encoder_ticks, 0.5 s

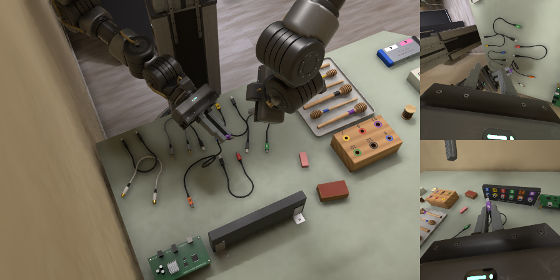R joints -12 7 -31 103 2 -19 -5, 449 -35 144, 81 46 -35, 52 -85 8, 8. L joints 87 -1 -118 66 -71 43 -134, 453 38 252, -56 -11 -82, 79 -37 -49, 40. Torso joints 945. Camera 989 -182 998, -53 11 -84, 29 96 -6
1910,2131,1695,3218,2072,1829,1992,8,3042,2034,706,2796,1244,2535,529,40,945

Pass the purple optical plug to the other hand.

1908,2134,1692,3220,2066,1838,1994,0,2986,1970,607,2569,1271,2732,633,40,944
